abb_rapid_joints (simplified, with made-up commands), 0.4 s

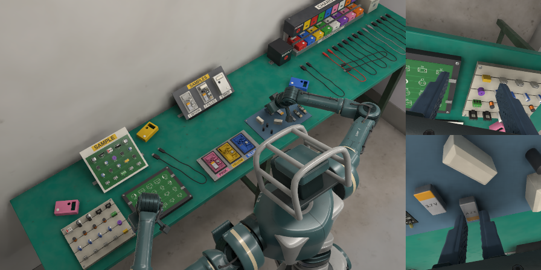R joints 79 74 -83 107 68 -63 38, 519 -375 27, 50 0 -87, 1 100 0, 17. L joints 125 90 -104 129 -91 101 -142, 344 392 133, 22 14 -97, -1 99 14, 60. Torso joints 263. Base. Camera -282 543 1474, 49 -33 -81, -60 -80 -3
T_ROB_R: MoveAbsJ [79.0,73.9,-82.8,107.0,68.4,-63.1,38.0], v10, fine, tool0;
T_ROB_R: g_MoveTo 16.6;
T_ROB_L: MoveAbsJ [125.1,89.6,-104.1,129.0,-90.7,101.3,-142.5], v10, fine, tool0;
T_ROB_L: g_MoveTo 60.4;
Set_torso [263.1];
Set_base [0.0,0.0,0.0];

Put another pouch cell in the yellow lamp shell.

T_ROB_R: MoveAbsJ [80.7,74.0,-81.4,107.2,70.2,-65.8,37.1], v20, fine, tool0;
T_ROB_R: g_MoveTo 13.2;
Set_base [0.1,-0.1,0.0];
